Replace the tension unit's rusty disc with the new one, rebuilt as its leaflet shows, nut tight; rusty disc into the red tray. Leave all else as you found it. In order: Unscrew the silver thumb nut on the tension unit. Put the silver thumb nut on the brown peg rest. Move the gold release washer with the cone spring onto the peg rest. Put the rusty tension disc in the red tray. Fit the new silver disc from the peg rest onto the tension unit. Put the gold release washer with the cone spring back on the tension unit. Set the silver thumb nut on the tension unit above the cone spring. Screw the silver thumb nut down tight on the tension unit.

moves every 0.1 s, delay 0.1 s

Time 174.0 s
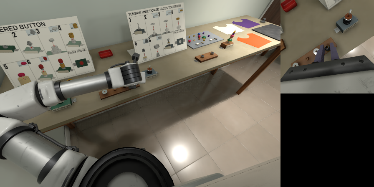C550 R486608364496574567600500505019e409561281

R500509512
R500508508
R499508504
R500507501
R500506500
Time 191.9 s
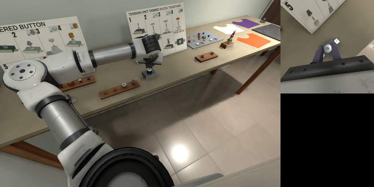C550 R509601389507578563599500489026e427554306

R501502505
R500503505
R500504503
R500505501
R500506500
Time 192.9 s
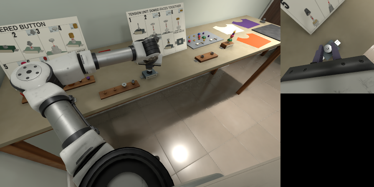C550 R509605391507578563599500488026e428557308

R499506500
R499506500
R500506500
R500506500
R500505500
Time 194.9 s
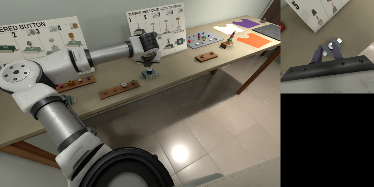C550 R504599386504577563600500493032e424553303

R464517466500492500500
R467517468500495500500
R476513475
R485508484
R493504493
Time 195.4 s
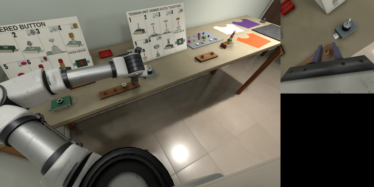C550 R488606369497577564600500505032e412556285

hold
R499500500
hold
R500501500
R500506502
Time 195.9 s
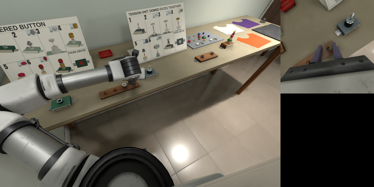C550 R486607367497577564600500505032e411557283

R500511503
R500513504
R500512503
R500510502
R500507500
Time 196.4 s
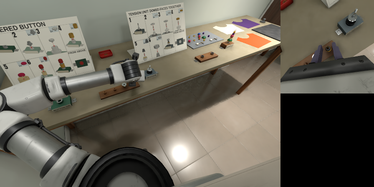C550 R485612369497577564600500505032e411560284

R500504500
hold
hold
R500500500500500500468
hold
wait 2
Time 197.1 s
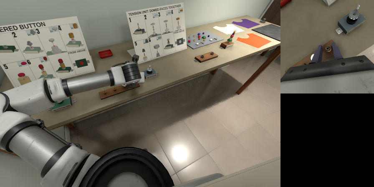C550 R485614369497577564600500505032e411561285

hold
hold
hold
hold
R500492500
R501484500
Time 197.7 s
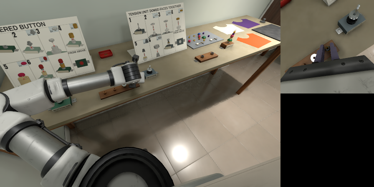C550 R485614369497577564600500505019e411561285

R504478502500501500500e503485500
R509475506500503500500
R518476513500506500500
R526479520500508500500
R532483523500509500500
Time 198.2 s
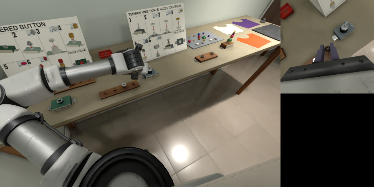C550 R491602373501577564600500499019e413555287

R533485524500509500500
R530493522501506500500
R525501519501503500500
R518505514
R512504509
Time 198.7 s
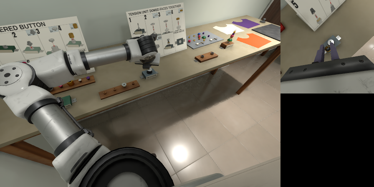C550 R506599385507577564599500488019e423553301

R506502504
hold
R500500500
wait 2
R500500502
R501501504
R501501506
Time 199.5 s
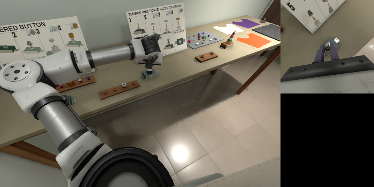C550 R508599387507577564599500488019e426553305

R501501506
R501501506
R501501505
R501502505
R501503505
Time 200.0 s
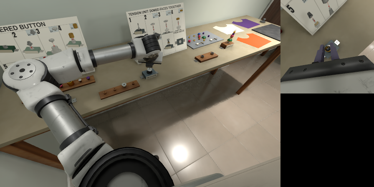C550 R509600390507577564599500488019e427554306

R500504504
R500505502
R500506500
R500506499
R500506500
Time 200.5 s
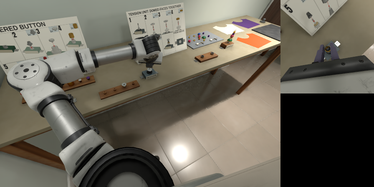C550 R509602391507577564599500488019e428555308

R500506500
R500506500
R500506500
R500506500
R500505500
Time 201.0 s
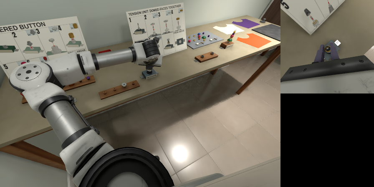C550 R509606391507577564599500488019e427557308

R500505500
R500505500
hold
hold
hold
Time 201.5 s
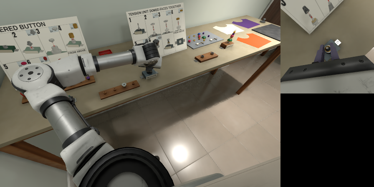C550 R509608391507576564599500488019e427558308

hold
R500501500499500500510
R500501500499500500509
hold
hold
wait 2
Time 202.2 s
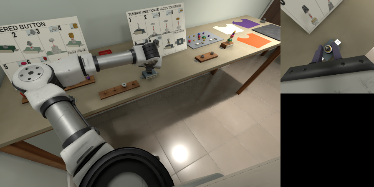C550 R509608391507577564599500488029e427558308

R500496500
R500488500
R499479500500499499500
R497474498499498499500
R492478494495495497508e499485493
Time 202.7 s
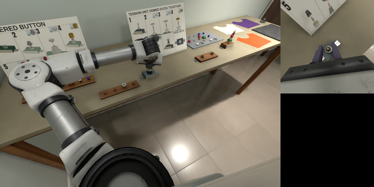C550 R509603391508577563599500489028e427556308

R483490486489488494500
R473502478483480491500
R465511471477473488500
R460515467474468488500
R458516464473465490500
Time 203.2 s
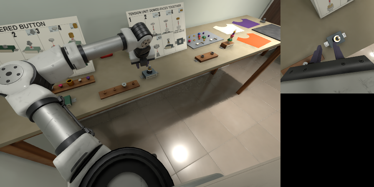C550 R496600380503591541596486525036e424552302

R458515465475465493500
R461516467478466495500
R467515472482470498500
R476511480488478499500
R485507489493487500500
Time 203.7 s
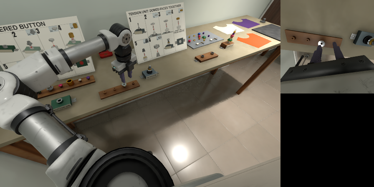C550 R478608364501600506566495575036e418553294

R494504495497494500500
hold
hold
R499508500
R499515500
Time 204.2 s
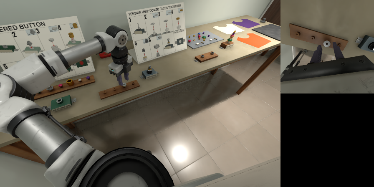C550 R474610361501600500556500583036e417554292

R499516500
R500512500
hold
R500502500
hold
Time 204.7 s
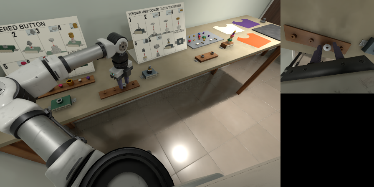C550 R474616361501600500556500583036e416556292

R500500500500500500464
hold
hold
hold
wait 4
R500491500
